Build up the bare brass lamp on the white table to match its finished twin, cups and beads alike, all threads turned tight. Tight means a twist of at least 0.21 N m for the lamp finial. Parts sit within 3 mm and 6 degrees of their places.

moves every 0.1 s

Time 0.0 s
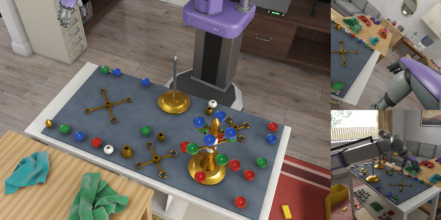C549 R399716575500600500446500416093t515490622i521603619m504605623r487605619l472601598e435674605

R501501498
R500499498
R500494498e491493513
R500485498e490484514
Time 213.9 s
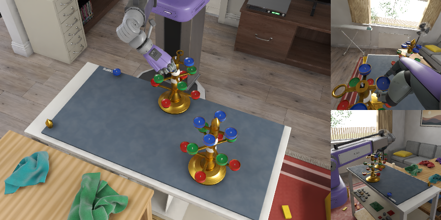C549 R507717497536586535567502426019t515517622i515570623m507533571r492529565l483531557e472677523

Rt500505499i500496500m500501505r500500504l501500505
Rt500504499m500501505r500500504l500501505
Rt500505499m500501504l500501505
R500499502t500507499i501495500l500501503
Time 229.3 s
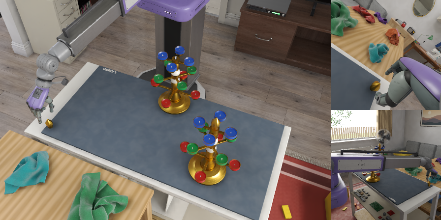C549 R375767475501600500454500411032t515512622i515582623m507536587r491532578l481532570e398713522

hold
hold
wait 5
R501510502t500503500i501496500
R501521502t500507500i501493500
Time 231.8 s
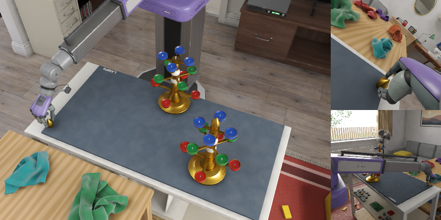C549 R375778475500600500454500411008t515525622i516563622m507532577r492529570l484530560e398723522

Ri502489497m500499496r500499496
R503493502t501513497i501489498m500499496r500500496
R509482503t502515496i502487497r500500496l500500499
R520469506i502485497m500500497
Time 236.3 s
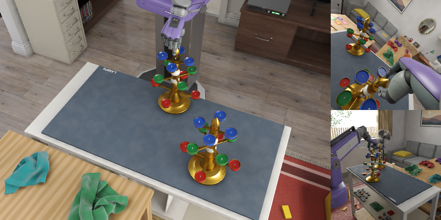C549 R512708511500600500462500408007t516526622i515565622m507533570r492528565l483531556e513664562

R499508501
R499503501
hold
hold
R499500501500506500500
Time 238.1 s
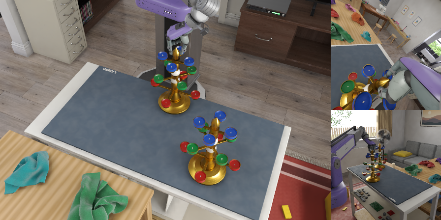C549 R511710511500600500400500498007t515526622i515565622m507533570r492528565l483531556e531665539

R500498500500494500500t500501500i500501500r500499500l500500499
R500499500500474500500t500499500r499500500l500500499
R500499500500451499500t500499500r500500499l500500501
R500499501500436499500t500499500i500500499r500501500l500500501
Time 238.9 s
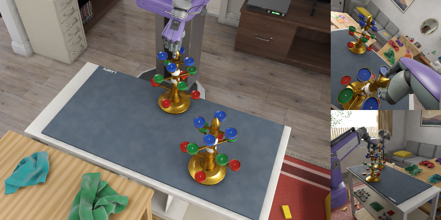C549 R512710511499600502474502404012t515523622i515569623m507533570r492529565l483531556e514666561

R500498501498431499500r500500499
R499498501498431498500
R499498501499431498500i500499499
R499498501499430498500i499499500
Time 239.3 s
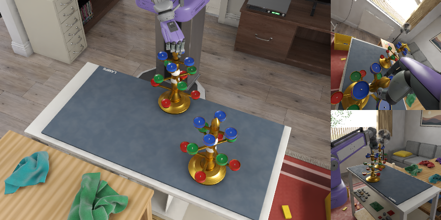C549 R512710511499600501557501418013t515523622i516569622m507532570r492529565l483531556e495666558

R499498500499434499500
R499498500499454498500
Rt500499500m500500503r500500502l500500502
Ri500501501m500501508r500500505l500501505
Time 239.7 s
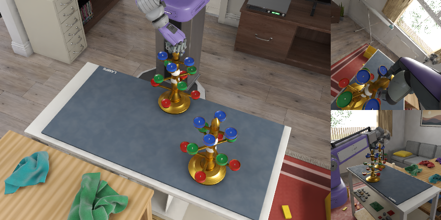C549 R512710511500600500590500456013t515523622i515569622m507532570r492529566l483531557e487665545

Ri500502501m500500509r500502509l500499508
R499499501500500500500i500502500m500502510l500501507
Rt500504500i500499500m499504510r499502508l500502510
R499499501500501500500t500505500i500495499
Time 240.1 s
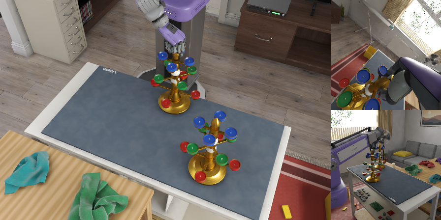C549 R512710511500600500590500457014t515524622i515570623m506535584r491531577l483532568e487665545

Ri500494499
R499498501500502500500t499504500
R499498501500502500500t500502499i500499500r500500499
R499499501500502500500t500509497i501493499m500499498r500499497l500500499
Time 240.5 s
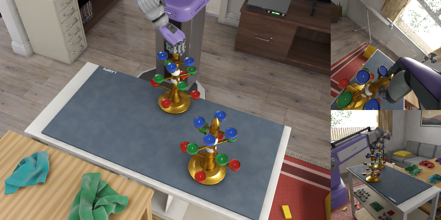C549 R512710511500600500589500454011t515527622i515568623m506537586r491531579l482532570e487665545

R500499501500515500500t501515495i502485497m501498496r500499496l501499496
R500499500500537500500t502517495i503483496m501498496r500499496
R500499501500557500500i503483496m500498496r501499496l502499496
R499499501500566500500i502484496m500498496r500499496l501499496
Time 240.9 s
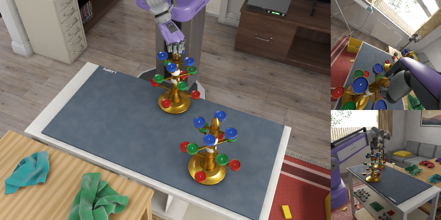C549 R512710511500600501557501418007t514528621i516566623m507534582r492530575l483531565e491666554

R499499501499569501500m500499496r500499496l501499496
R499499501499568501500m500499496r500499496l501499496
R499499501499568501500m500499496r500499496l501500496
R499499501499568501500m500499496r500499496
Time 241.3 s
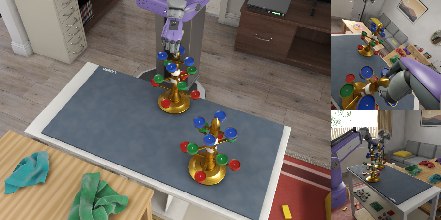C549 R512710511501600501473501404007t515528622i515566622m507533577r492529570l484530560e508666563

R499499501500568501500m500499496r500499496l500500498
R499499501500568501500t503517494m500499496r500499496l500500498
R499499501500569501500m500499496r500500496
R499499501500570501500
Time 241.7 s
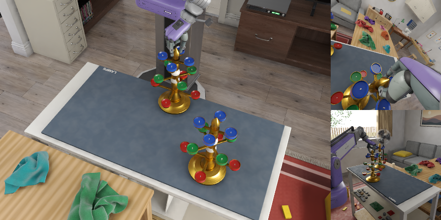C549 R512710511501600499409501459006t515528621i515566622m507532572r492528566l484530557e526665552

R499499501501556501500m500500497l500501500
R499499501501533501500
Rr500501497
hold
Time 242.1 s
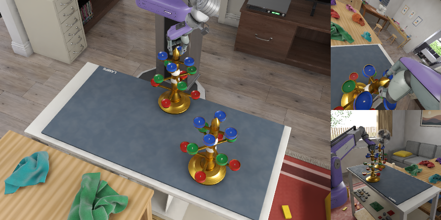C549 R512710511500600499400500498006t515528621i515566622m507532570r492529565l483531556e532665540

hold
R499499501501499500500t502509498i501492499r500500499
R499499501501495500500t499500500i500501500r500500501
R499499501500475500500t500499500
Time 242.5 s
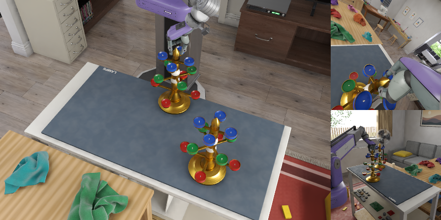C549 R512710511500600500400500495007t515527622i515567623m507532570r492529565l483531556e532665540

R499499501500452500500
R499499501500436500500t500499500i500501500
R499499501500431500500
R500499501499430499500t499499500i500502500
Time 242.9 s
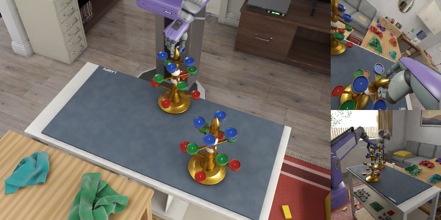C549 R512710511500600502435501424010t515525622i515569623m507532570r492529566l483531557e523666555

R500499501499430499500t499499499i500501500
R500499501498432499500t500498500m500500502r500500501l500500501
R499499501498431499500i500501500m500499506r499501504l500499505
R499498501499431499500i500502500m500502511r499501506l499500509
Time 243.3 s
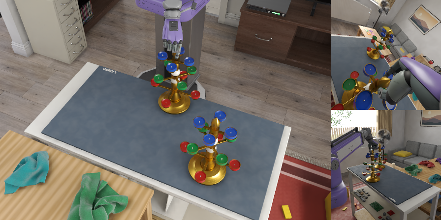C549 R512710511499600501517501402012t515524622i515570623m507531574r492529569l483531560e504666562

R499498501499431499500m500502507l499500506
R499498500499431498500t500499500i500502500m500502505r500501503l500500506
R499498501500434498500m499503505r500501503l500500505
R499498500500455498500m499503505r500501503
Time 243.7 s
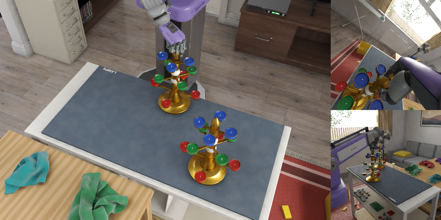C549 R512710511499600500585501447016t515523622i515573623m506535582r491531575l482531567e489666549

R499498501500478499500m500502504r500501503
R499499501500494499500m500501503l500501502
Rl500501502
Rm500500502r500500501
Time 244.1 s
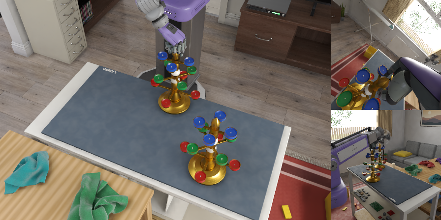C549 R512710511500600500590500457017t515523622i515573623m506536586r491531578l482531569e487665544

Rt501503500i500499500l500501502
R500499501500501500500t501505500i500495500
R500499501500502500500t500504500i500492500
R500499502500502500500t500504500i500497500
R500499502500502500500t500499500i500497500
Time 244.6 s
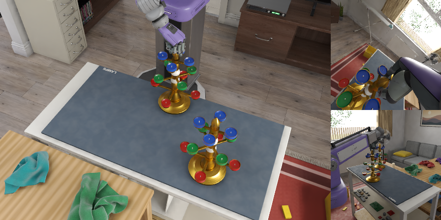C549 R512710511500600500589500455011t515526622i515568623m507536586r491531578l482532570e487665545

R499499501500502500500t501506498i501495499m500500499r500500499l501500500
R499499501500515500500t502512496i502488497m500499496r500499496l501500497
R499499501500537500500t502518494i502483496m500498496l502499496
R500499502500557500500m500498496r500499496
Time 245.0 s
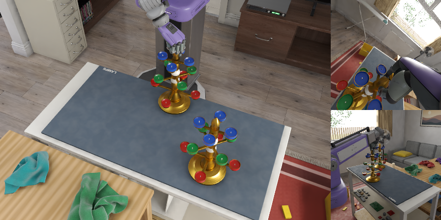C549 R512710511500600501579501439008t515527621i516566622m507535583r492531576l482532568e489666549

R500499501500566500500m500498496r500499496l502499496
R499499501499569500500t503516495m500498496r500499496l501499496
R499499501499569501500m500499496r500499496l501499496
R499499501499569501500m500499496r500499496l501499496
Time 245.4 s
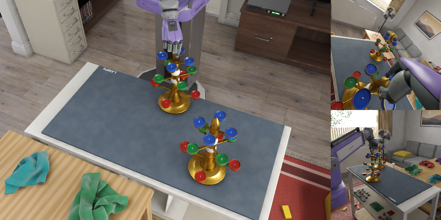C549 R512710511501600501517501401007t514528621i515566623m507533579r492530572l483530563e504666562

R499499501499569501500m500499496r500499496l501500497
R499499501499568501500m500499496r500499496
R499499501500568501500m500499496r500499496l500501498
R499499501501569501500
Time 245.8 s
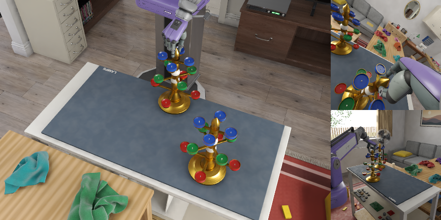C549 R512710511501600500428501431006t514528621i515566623m507532574r492528568l484530559e522666557

R499499501501570501500m500500497r500500496l500501499
R499499501501557501500
R499499501501533501500
Rt504516495m500500498r500501497
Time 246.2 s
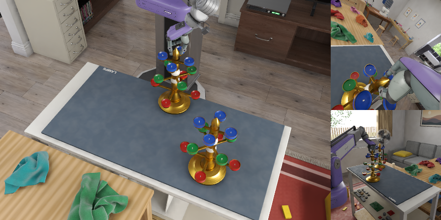C549 R512710511500600499400500496006t514528621i515566623m507532571r492528565l483531557e531665540

hold
hold
R499499501500499500500t501508498i501492499r500500499l501500500
R499499500500495500500t499500500i500501500m500500501r500500501l500500501
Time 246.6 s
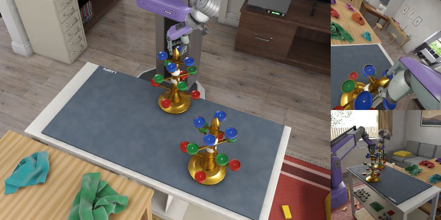C549 R512710511500600500400500497007t515527621i515566623m507532570r492529564l483531557e532665539

R500499500500474500500t499500500l500500501
R500499500500452500500t500499500
R500499502500436500500i500501500
R499499502500431500500t500499500
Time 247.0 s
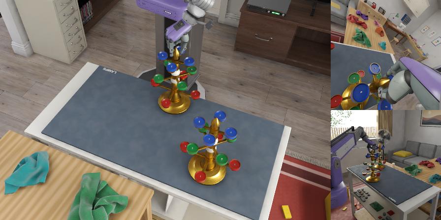C549 R512710511500600501408501460009t515526622i515568623m507532571r492529566l483531557e526665551

R499499502499431499500t500498500i500502500
R500499501499430499500
R500499501498430499500
R499499501498430499500m500500501
